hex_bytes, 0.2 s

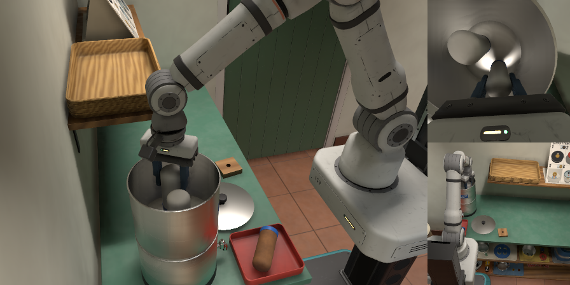R -81 537 578, 0 100 0, -97 0 25, 47. Camera 797, 1 59 80, 100 -2 0

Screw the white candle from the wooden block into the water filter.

7FD8018057FF80287FA9C
